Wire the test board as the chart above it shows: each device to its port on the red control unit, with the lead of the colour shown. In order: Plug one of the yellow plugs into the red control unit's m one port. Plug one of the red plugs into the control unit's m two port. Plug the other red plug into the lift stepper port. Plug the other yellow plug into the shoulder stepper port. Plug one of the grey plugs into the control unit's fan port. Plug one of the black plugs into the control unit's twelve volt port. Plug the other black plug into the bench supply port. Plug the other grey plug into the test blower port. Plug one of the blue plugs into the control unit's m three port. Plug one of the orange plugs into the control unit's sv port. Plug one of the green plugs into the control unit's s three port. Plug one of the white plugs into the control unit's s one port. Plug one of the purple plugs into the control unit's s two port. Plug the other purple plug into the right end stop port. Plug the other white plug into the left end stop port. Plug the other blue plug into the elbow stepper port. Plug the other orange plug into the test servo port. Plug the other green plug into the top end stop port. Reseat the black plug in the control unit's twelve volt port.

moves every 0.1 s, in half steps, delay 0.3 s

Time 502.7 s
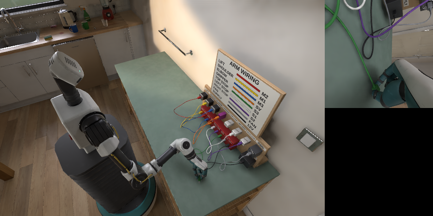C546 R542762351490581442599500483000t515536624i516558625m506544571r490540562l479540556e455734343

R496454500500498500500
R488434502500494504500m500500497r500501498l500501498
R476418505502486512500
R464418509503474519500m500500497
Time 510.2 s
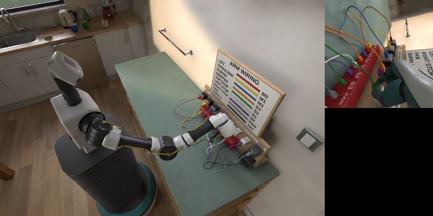C546 R586723415553580528458496591000t517537624i516558625m506545563r490543556l478542551e497699365

Rt500499500i499501500
R499498497t500497500i498502500
R499498497t500495500i499504499
Rt499491500i499506499m500500503r500499502l500499501
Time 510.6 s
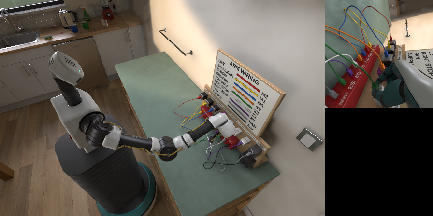C546 R586724415554580528458496591001t517536624i516560626m506545563r490543556l478542551e497699364

Rm500498507r500498506l501498505
Rt499496501i500504500m500499505r500498504l500499504
Ri500501500m500498505r500497504l500499503
Ri500499500m500499504r500498504l501498503
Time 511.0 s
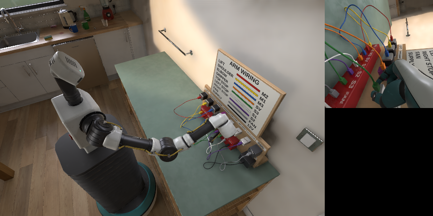C546 R586724414554579528458496591011t516529624i515566625m507544566r490542558l478541552e497700363

Rl501498503
R496494500t500491500i500507500
R492492499m500501502r500501501l500500501
R489484495r500501501l500501501
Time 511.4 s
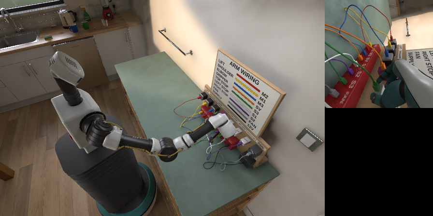C546 R586724414554579528459496591012t515528625i515567625m507542572r490539564l479538558e497700363

R483474493m500501502r500501501
R474460489500502500500r500501501l500501501
R466448483501504503500r500500501
R463444480502510510500
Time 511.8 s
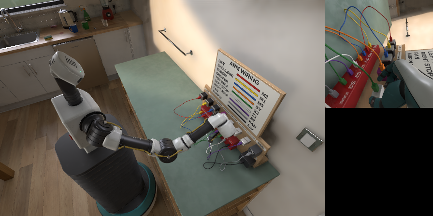C546 R584720413554579528459496591025t515519625i515575625m507543574r490540565l479539559e496701361

R465446479506518518500
R471454481509528525500
R477464482512536533500
R482468481513540536500
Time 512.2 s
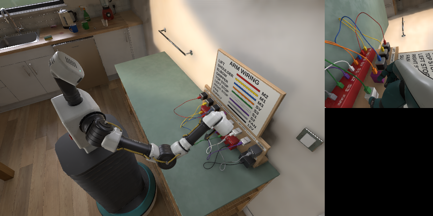C546 R578711410551582525466492594025t515519625i515575625m507543574r490540566l479539559e495702353

R484470482512542538500
R484468482512544540500
R484470482514544539500
R483472480514542539500
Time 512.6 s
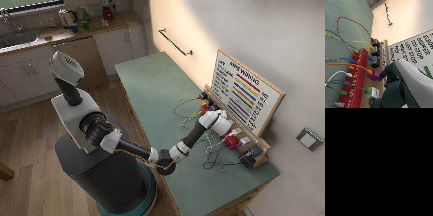C546 R574705406536591521496479598025t515519625i515575625m507543574r490540566l479539559e494701346

R483472478512542538500
R483470480512542538500
R483472480512544538500
R483472480514544539500
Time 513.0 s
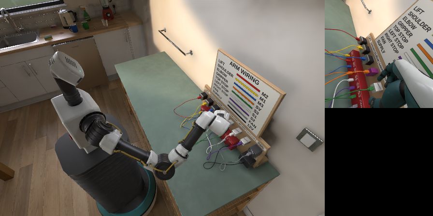C546 R569699401514596523537474589025t515519625i515575625m507543574r490540566l479539559e493699339

R483472478513544540500
R483472478513542540500
R483472478512542538500
R483474480511540535500
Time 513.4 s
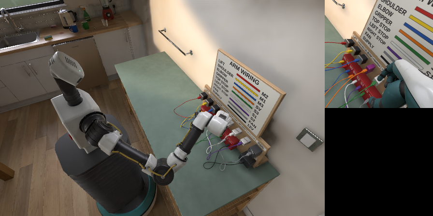C546 R566695397498595530565479573025t515519625i515575625m507543574r490540566l479539559e492696332

R484476482512538533500
R487480486510532528500
R489486489507522520500
R493490495502512510500
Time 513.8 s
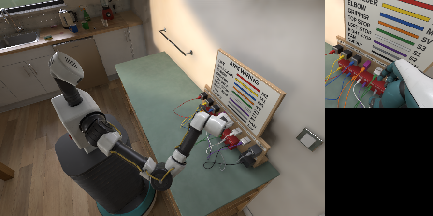C546 R563690393484590541587493549025t515519625i515575625m507543574r490540566l479539559e491691324

R496494498500504504500
R497496501
hold
hold
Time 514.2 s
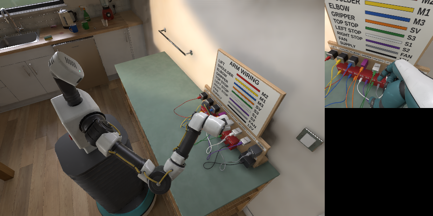C546 R561688392481587546592500539025t515519625i515575625m507543574r490540566l479539559e490689322

R499498497498506499500
R499500491497512501500
R504504480494524504500
R507508473491534505500
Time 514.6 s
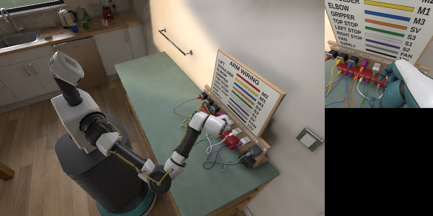C546 R562689392481587546593501538025t515519625i515575625m507543574r490540566l479539559e490689322

R512510466490544504500
R514512462490550502500
R513512460492554499500
R513514458493554495500
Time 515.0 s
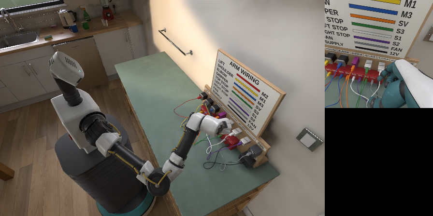C546 R564691386488589545599505516025t515519625i515575625m507543574r490540566l479539559e488688319

R512512462496548494500
R510510467499542493500
R506506476499530493500
R504504486498518495500
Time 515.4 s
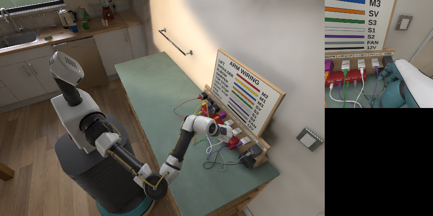C546 R567694377506591542598503479025t515519625i515575625m507543574r490540566l479539559e485688315

R500500496499508497500
hold
hold
hold
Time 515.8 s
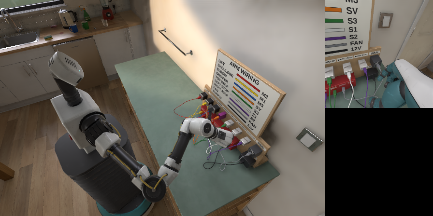C546 R569696374516590540593499463025t515519625i515575625m507543574r490540566l479539559e484689313

hold
hold
R500498504
hold
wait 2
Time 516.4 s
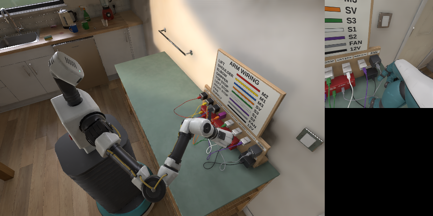C546 R569696374516590540593499464025t515519625i515575625m507543574r490540566l479539559e484689314

R498500504504508502500t500507500i500495500
R500508506509518504500t499513500i500489500
R501520513516530504500i500488500
R502530516521542507500t500511500i501488500
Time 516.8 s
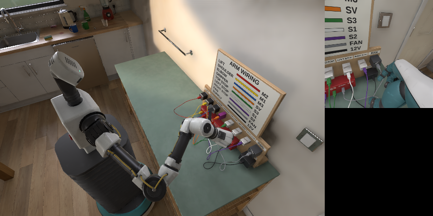C546 R569696374516590540592500462024t515520625i515574625m507543574r490540566l479539559e484691315

R503534519527550507500t501507498i501493498m500500499r500500499
R501536518529552508500t500503500i500496500m499500500r499500500
R501538518529554508500t501507498i501493498m500500499r500500499
R501536518527554507500t502517494i503484494m500500497r500500498l500500498
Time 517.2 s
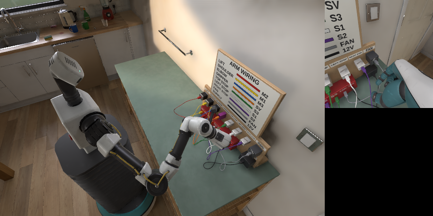C546 R571703377527583549575513436001t515535624i516559624m507543574r490540566l479539559e485704327

R503538519527552509500t500502499i500498499m500500501r500500501l501500500
R503538519525548508500t500507497i501494498m500500499r500501499l501500499
R506542518521538507500t499495502i499506502m500500502r500500501l500500501
R509544515514526504500t500501500i500500501m500500499r500500499l500500499
